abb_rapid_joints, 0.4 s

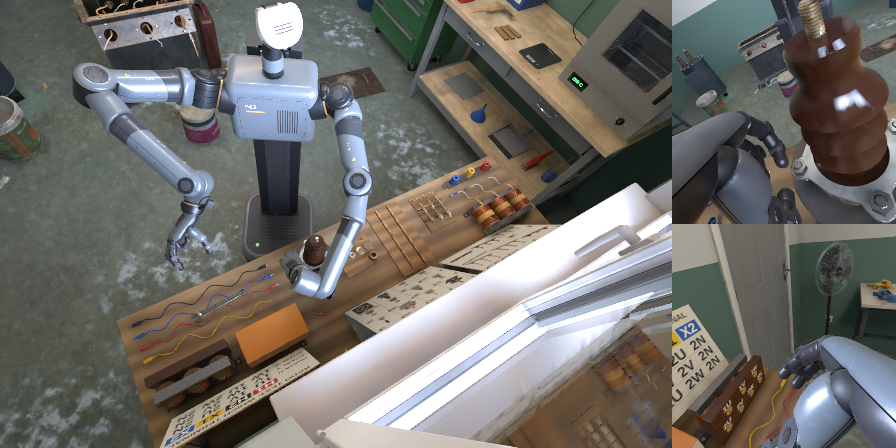R joints 110 82 -112 123 -131 63 -29, 578 -214 324, 55 34 -77, 52 -85 0, 72, tips 17 2 124, 28 91 125, 6 91 124, -13 40 66. L joints 71 29 -85 41 -61 96 61, 536 96 136, -10 16 -98, 82 58 1, 11, tips 18 -27 107, 26 -66 109, 6 -44 75, -13 -40 67. Torso joints 743. Base. Camera 987 66 1344, -46 13 -88, 4 99 12
T_ROB_R: MoveAbsJ [110.5,82.3,-111.5,123.2,-131.5,63.2,-28.7], vmax, fine, tool0;
T_ROB_R: g_MoveTo 71.8;
T_ROB_R: Set_thumb [16.5,2.4,123.7];
T_ROB_R: Set_index [27.6,90.6,124.6];
T_ROB_R: Set_middle [5.6,90.7,124.3];
T_ROB_R: Set_ring [-13.1,40.3,66.4];
T_ROB_L: MoveAbsJ [71.1,29.1,-84.8,41.3,-61.1,96.3,60.7], vmax, fine, tool0;
T_ROB_L: g_MoveTo 11.1;
T_ROB_L: Set_thumb [17.8,-27.1,107.5];
T_ROB_L: Set_index [25.6,-65.6,109.4];
T_ROB_L: Set_middle [5.6,-43.9,74.5];
T_ROB_L: Set_ring [-13.1,-40.4,66.8];
Set_torso [742.9];
Set_base [0.0,0.0,0.0];

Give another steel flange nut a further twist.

T_ROB_R: MoveAbsJ [110.5,82.3,-111.5,123.1,-131.5,63.2,-28.7], vmax, fine, tool0;
T_ROB_R: g_MoveTo 71.9;
T_ROB_R: Set_thumb [16.6,2.7,123.7];
T_ROB_R: Set_index [27.2,90.5,124.5];
T_ROB_R: Set_middle [5.6,90.9,124.4];
T_ROB_R: Set_ring [-13.3,40.2,66.5];
T_ROB_L: MoveAbsJ [68.4,33.7,-81.4,42.4,-57.5,90.5,71.7], vmax, fine, tool0;
T_ROB_L: g_MoveTo 11.2;
T_ROB_L: Set_thumb [17.9,-26.9,108.2];
T_ROB_L: Set_index [25.5,-65.6,109.4];
T_ROB_L: Set_middle [5.6,-44.3,74.1];
T_ROB_L: Set_ring [-13.1,-40.4,66.9];
Set_base [0.1,0.0,0.0];
